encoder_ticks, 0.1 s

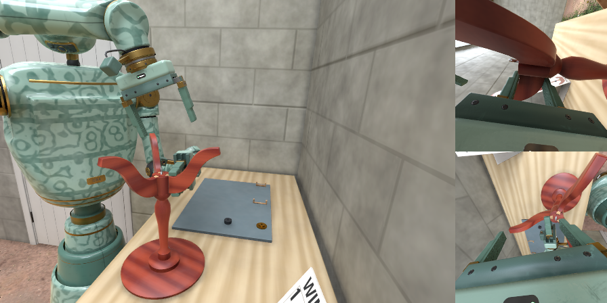R joints 125 8 -105 71 142 -83 135, 549 35 417, 22 28 -93, -74 -57 -35, 110. L joints 13 2 -2 112 87 -64 -132, 519 74 256, 62 -79 1, 8 6 -99, 46. Torso joints 365. Base. Camera 993 -247 505, -65 71 -27, 73 69 4
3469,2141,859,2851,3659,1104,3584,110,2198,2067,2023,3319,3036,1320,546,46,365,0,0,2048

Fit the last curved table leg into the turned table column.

3469,2140,859,2850,3659,1104,3583,110,2199,2067,2024,3318,3037,1320,545,84,365,0,0,2048
